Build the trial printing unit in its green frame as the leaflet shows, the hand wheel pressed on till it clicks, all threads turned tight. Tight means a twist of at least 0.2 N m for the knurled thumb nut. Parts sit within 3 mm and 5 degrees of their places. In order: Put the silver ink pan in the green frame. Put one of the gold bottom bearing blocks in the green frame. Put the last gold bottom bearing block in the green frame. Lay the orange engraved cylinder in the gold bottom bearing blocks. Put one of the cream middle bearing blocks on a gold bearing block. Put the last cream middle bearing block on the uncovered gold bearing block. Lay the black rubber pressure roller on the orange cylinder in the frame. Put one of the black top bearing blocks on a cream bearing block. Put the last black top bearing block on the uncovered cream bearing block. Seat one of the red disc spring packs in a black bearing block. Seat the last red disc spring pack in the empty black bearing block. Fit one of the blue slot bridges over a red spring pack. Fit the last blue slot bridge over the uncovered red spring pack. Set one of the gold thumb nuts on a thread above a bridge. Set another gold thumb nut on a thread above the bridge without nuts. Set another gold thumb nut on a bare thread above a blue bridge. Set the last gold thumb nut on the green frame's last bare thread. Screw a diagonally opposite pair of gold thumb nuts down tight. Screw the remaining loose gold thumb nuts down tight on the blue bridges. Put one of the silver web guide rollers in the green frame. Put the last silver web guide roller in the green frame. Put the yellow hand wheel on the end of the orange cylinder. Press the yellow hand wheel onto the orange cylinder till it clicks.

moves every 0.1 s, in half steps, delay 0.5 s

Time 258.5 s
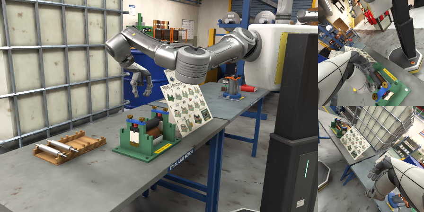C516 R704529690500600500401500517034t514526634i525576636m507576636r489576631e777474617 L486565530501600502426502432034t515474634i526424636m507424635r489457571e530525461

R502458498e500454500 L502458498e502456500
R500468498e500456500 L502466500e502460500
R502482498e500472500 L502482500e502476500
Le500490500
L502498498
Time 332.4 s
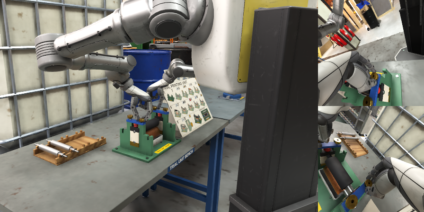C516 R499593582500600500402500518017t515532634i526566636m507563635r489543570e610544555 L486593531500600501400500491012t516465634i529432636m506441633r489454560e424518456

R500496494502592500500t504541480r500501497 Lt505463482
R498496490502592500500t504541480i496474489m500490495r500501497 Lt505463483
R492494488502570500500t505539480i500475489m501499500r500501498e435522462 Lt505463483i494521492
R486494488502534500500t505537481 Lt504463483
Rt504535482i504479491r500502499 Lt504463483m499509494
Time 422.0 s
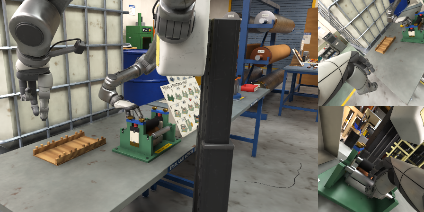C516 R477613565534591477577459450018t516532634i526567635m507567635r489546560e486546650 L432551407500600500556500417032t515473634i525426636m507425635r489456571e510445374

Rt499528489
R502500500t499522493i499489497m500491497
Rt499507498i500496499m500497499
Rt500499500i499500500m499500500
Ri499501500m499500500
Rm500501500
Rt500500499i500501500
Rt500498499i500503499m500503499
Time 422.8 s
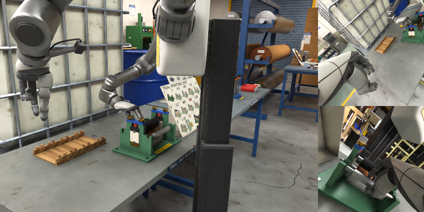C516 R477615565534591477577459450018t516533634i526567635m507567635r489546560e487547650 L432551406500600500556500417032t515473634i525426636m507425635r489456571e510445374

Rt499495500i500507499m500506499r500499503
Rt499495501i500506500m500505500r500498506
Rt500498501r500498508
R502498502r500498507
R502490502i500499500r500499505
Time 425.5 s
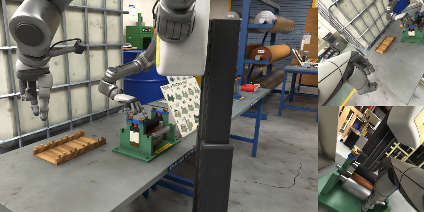C516 R477605565534591477577459450072t509491633i517612635m507547585r489544571e486542653 L432551406500600500556500417032t515473634i525426636m507425635r489456571e510445374

R489496532532512487500t501506500i500489500
R482500551541514483500t501506500i500495500
R480508571547516480500t501504500i500495500
R475514589549518478500t500508501i500494501
R471522601547518476500t500502500i500498500
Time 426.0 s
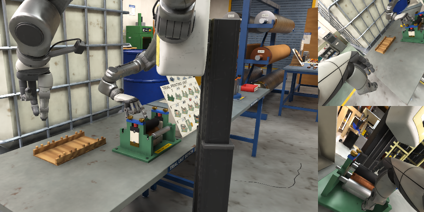C516 R477605566535592480575460447065t510496633i516607635m506547580r489544571e486542653 L432551407500600500556500417032t515473634i525426636m507425635r489456571e510445374

R469528605547516476500
R469532605547516474500
R471534597545516473500
R475536585543516471500e465508477
R480534565541514473500
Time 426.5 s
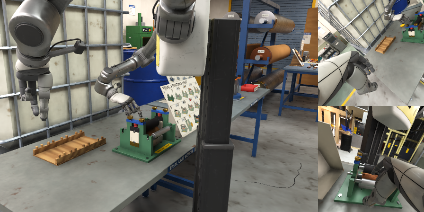C516 R473606581549587507561472426049t511506634i516596635m507547580r489544571e482536655 L432551406500600500556500417032t515473634i525426636m507425635r489456571e510445374

R485528546535510475500
R491520526525508483500
R498512512516504489500
hold
R502502500
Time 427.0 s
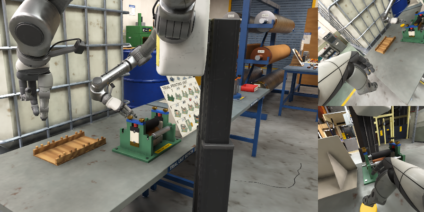C516 R467613608571565527543491410049t511507634i516596635m507547580r489544571e476535653 L432551407500600500556500417032t515473634i525426636m507425635r489456571e510445374

hold
R502500500500500500500
R502502500
R502510500
R500520500
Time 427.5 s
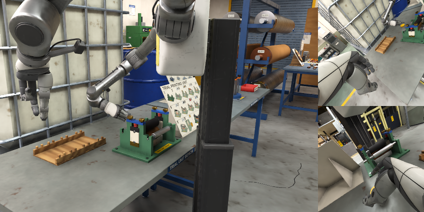C516 R465617615582547533536503407049t511507634i516596635m507547580r489544571e471538648 L432551407500600500556500417032t515473634i525426636m507425635r489456571e510445374

R500536500
R500546498
R502548500
R502542500t500502500i500498500
R502530500t500503500i500497500
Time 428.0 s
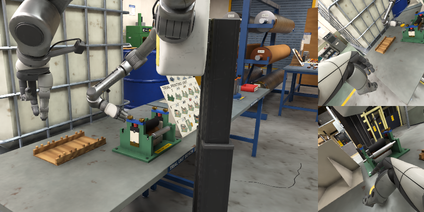C516 R465618615582547533536503407049t511507634i516596635m507547580r489544571e471539647 L432551407500600500556500417032t515473634i525426636m507425635r489456571e510445374

R502516500t501513500i501488500m500500498r500500499
R502506500t500502500i500498500m500499500r500500501
hold
Rt499495500m500500501r500500501
Rt500503500i500494500
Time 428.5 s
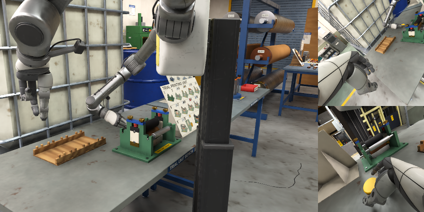C516 R464629615582546533536503407048t512507634i516595635m507547580r489544571e469546641 L432551407500600500556500417032t515473634i525426636m507425635r489456571e510445374

Rt501508500i500489500
Rt501506500i500493500
Rt501511499i501491499m500500499r500500499
Rt502526495i503475495m500500497r500500497
Rt504541488i505460487m500500496
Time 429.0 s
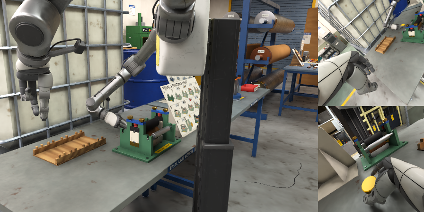C516 R464631614582547533536503407043t512510634i516592635m507547580r489544572e469548639 L432551407500600500556500417032t515473634i525426636m507425635r489456571e510445374

Rt504543487i505458486r500500497
Rt504545485i506456483m500500497r500500497
R502494502t504542486i505458485m500500497r500500497
R502486502t504539488i499461486m500500497r500500497
R502472500t503535490i501464489m500500497r500500497
R502460500t503530493i502470492m500500497r500501497
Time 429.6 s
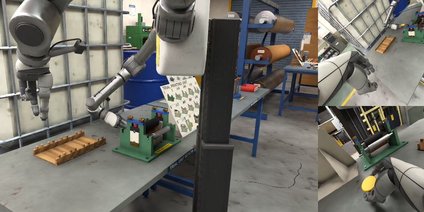C516 R464631614582547533536503407031t513518634i516583635m507547577r489544569e469548639 L432551407500600500556500417032t515473634i525426636m507425635r489456571e510445374

R502456500t503526495i499474494m500500497r500501497
R502464500500500500500t503522496i501478496m500500497r500501497
R502478500t502519497i500481497m500501497r500501498
R502490500t502517497i501483497
Rt502518497r500502499
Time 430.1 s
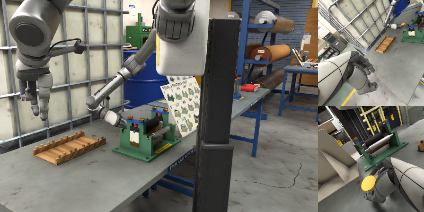C516 R465628614582547534536503407030t513518634i520583636m507547573r489544565e470546641 L432551407500600500556500417032t515473634i525426636m507425635r489456571e510445374

Rt503522496i503479496
Rt503525495i503475495
R502498502498502500500t503527494i503473493
R504494502492502502500t503527494
R508490500480504505500t503527495i503474494
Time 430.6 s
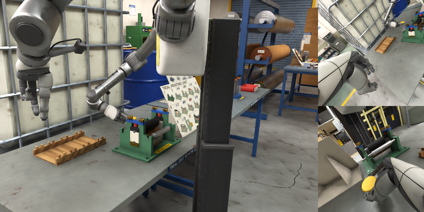C516 R465621614581547534537504407032t513517634i516583635m507548568r489545561e471542646 L432551407500600500556500417032t515473634i525426636m507425635r489456571e510445374

R516488499468508507500t503527494
R528486497458512509500t503527494e533488527
R538484495452514510500t503526495i503476495
R550484490448514512500t503526495
R562486486446514514500t503525495
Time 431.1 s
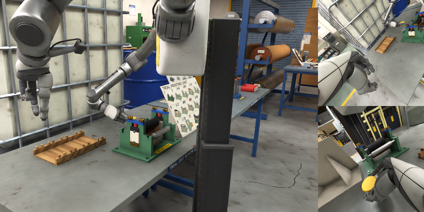C516 R465620614582548532536502407032t513517634i516583635m507548568r489547560e471541646 L432551407500600500556500417032t515473634i525426636m507425635r489456571e510445374

R571488482445514516500t503525495
R575492480447514516500t503525495
R579494479447514518500t502525495
R581496479447514518500t502525495
R579498477447514520500t502525495e566504512
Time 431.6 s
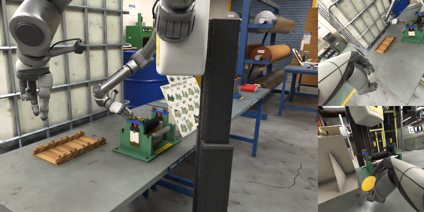C516 R472618612578562504528470409032t513517634i516583635m507548568r489547560e482538654 L432551407500600500556500417032t515473634i525426636m507425635r489456571e510445374

R575502478449514520500t502525495
R571504480449514522500t502525495
R563506482449514524500t502525495
R555510484455512525500t502525495
R551514484461510521500t502525495
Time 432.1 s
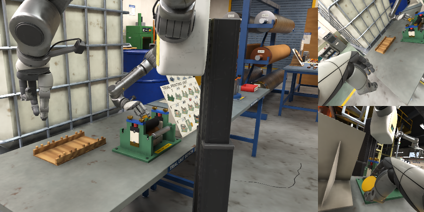C516 R490616604565567464527436428032t513517634i516583635m507548568r489547560e502538660 L432551407500600500556500417032t515473634i525426636m507425635r489456571e510445374

R545520479471508515500t502525495
R539524479482506509500t502525495
R531520481490502506500t502525495
R523514485t502525495
R514508490t502525495
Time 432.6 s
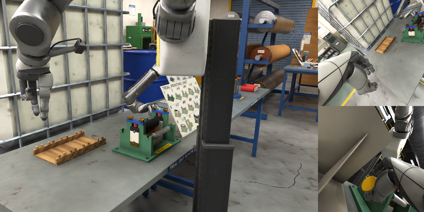C516 R506617598545555430536417458032t513517634i516583635m507548568r489547560e517541659 L432551407500600500556500417032t515473634i525426636m507425635r489456571e510445374

Rt502525495
Rt502525495
Rt502525495
Rt502525495
R500500500t502525495
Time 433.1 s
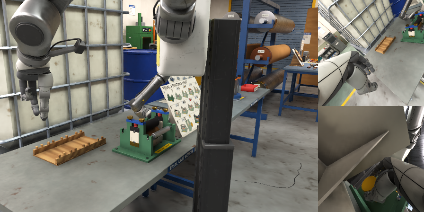C516 R514621592537547420542414469032t513517634i516583635m507548568r489547560e524547655 L432551407500600500556500417032t515473634i525426636m507425635r489456571e510445374

R498500496t502525495
R496500494502500500500t502525495
R496500492t502525495
R496498490t502525495e490500500
R494498488t502525495
R494500490t502526494i503475494
R496500492t502527494
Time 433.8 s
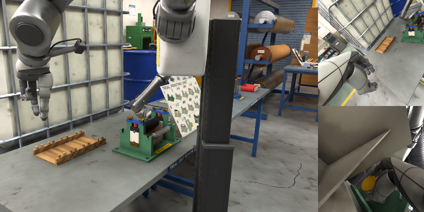C516 R515622592538547420542415469032t513517634i516583635m507548568r489547560e524548655 L432551407500600500556500417032t515473634i525426636m507425635r489456571e510445374

R498500494t502526494
Rt502528494i502473494
Rt502528494
Rt502528494i502472493
Rt502528494i503473494
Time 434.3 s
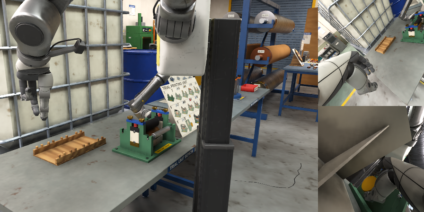C516 R513622589538548421542415468032t513517634i516583635m507548568r489547560e522548655 L432551407500600500556500417032t515473634i525426636m507425635r489456571e510445374

Rt501514498i502486498
Rt500501500i501500500
Rt500499500
Ri500501500
Rt500499500
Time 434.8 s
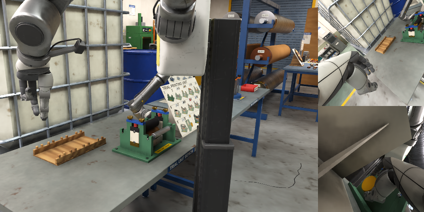C516 R513622588538548421542415468032t513518634i516583635m507548568r489547560e522548654 L432551407500600500556500417032t515473634i525426636m507425635r489456571e510445374

Ri500501500
Rt499496500i499504500m500500501
Rt499493500i500508500m500499506r500498505
Rt499495500i500506500
Rm500500506r500499506
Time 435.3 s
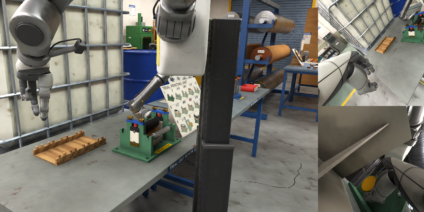C516 R512622588538548421542415468035t513516634i517585636m507548568r489547560e522548654 L432551407500600500556500417032t515473634i525426636m507425635r489456571e510445374

R504498504m500500506r500499506
R508498512t500501500m500500506r500499505
R513498518498500500500r500498504
R515500521r500499502
R511500516
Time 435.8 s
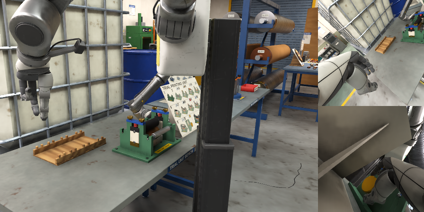C516 R513622588538548421542415468043t512510634i516592636m507547573r489545564e522548654 L432551407500600500556500417032t515473634i525426636m507425635r489456571e510445374

hold
hold
Rt500499500i500499500
Rt501503500i500495500
Rt501506500i500492500
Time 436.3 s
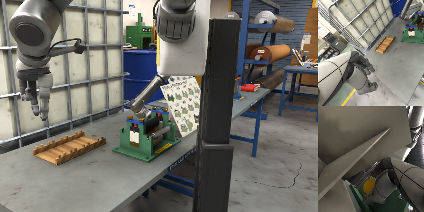C516 R514622591538547420542415469043t512510634i516592636m507547580r489543571e523547655 L432551407500600500556500417032t515473634i525426636m507425635r489456571e510445374

Rt502509500i500490500
Rt502509500i500489500
Rt501508500i500489500
Rt501507500i500488500
Rt501507500i499494500
Rt502509500i500495500
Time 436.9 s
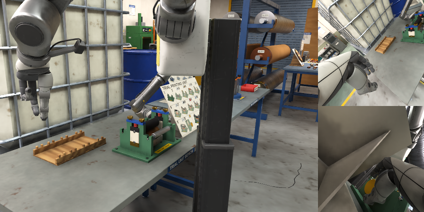C516 R515622592538547420542415469039t512512634i516588636m507547580r489543571e523547655 L432551407500600500556500417032t515473634i525426636m507425635r489456571e510445374

Rt500504499i500493498
Rt501516496i503480494m500500498r500500498
Rt500500501i499500500m500500501r500500501
Rt499499500i499503501m500500501r500500501
Rt499495502i498511503
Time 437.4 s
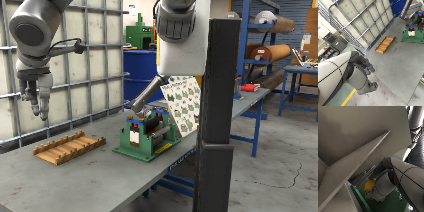C516 R515622592538547420542415469019t514524634i516572636m507547580r489543571e523547655 L432551407500600500556500417032t515473634i525426636m507425635r489456571e510445374

hold
R500500498
R498500494t500501500
R496500490
R494498488
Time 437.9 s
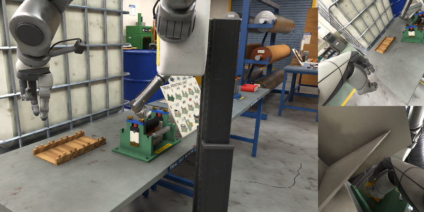C516 R515622592538547420542415469007t516532634i517565635m507547580r489543571e523547655 L432551407500600500556500417032t515473634i525426636m507425635r489456571e510445374

R492498486i500501500
R493498484
R491500482
R491498480i499502500
hold
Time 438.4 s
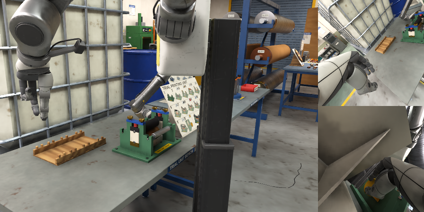C516 R514622591538547420542415469010t515531634i516569635m507547581r489543572e523548655 L432551407500600500556500417032t515473634i525426636m507425635r489456571e510445374

R493498484t499497500i498504500
R498498490i498505501
R502498500t500496501i498505501
R508498508t499496501i498506501
R512498514t499496501
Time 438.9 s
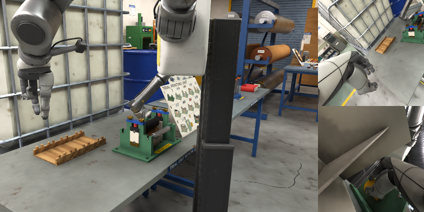C516 R514622591539547421541414469010t515532634i517569635m507547581r489543572e523548655 L432550407500600500556500417032t515473634i525426636m507425635r489456571e510445374

R512500512t500499500i499502500
Rt500501500i500498500
hold
hold
R492492506
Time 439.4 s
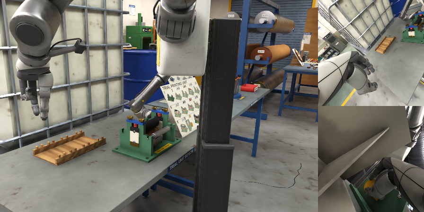C516 R514622591538547420542415469015t515529634i516573636m507547581r489543572e523548655 L432551406500600500556500417032t515473634i525426636m507425635r489456571e510445373

R482484513t500499500
R467470525t499496500i500503500
R453456534t499493500i501507500e473468521
R439444544t498490499i500510499e465460525
R430440548t498489499i500511499e461462523
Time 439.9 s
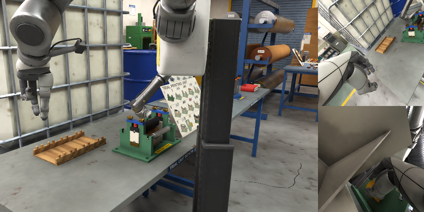C516 R515622593538547420542415469015t515529635i516573636m507547580r489543572e524547655 L432551407500600500556500417032t515473634i525426636m507425635r489456571e510445374

R432450546t498489500i500511500e463472515
R439464540t499491500i500509500
R453482528
R469496517
R488500508
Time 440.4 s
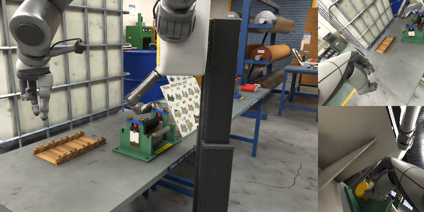C516 R505613600538548421542415469024t514523635i517579636m507547580r489543572e519541659 L432551407500600500556500417032t515473634i525426636m507425635r489456571e510445374

hold
hold
hold
hold
hold
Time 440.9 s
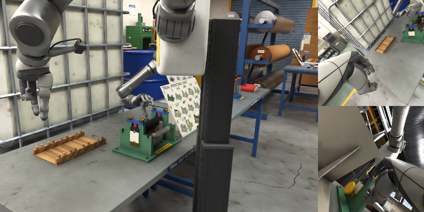C516 R491606609538547420542415469042t512511634i516591635m507547580r489543572e511537661 L432551407500600500556500417032t515473634i525426636m507425635r489456571e510445374

hold
hold
hold
hold
hold
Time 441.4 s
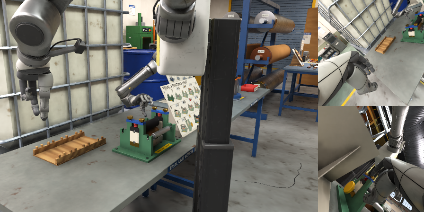C516 R491606609538547420542415469043t512510634i516591635m507547580r489543572e511538661 L432551407500600500556500417032t515473634i525426636m507425635r489456571e510445374

hold
hold
hold
hold
hold
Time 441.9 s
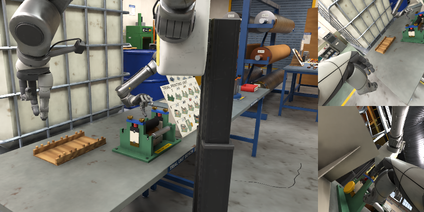C516 R491606609538547420542415469043t512510634i516591635m507547580r489543572e511538661 L432551407500600500556500417032t515473634i525426636m507425635r489456571e510445374

done
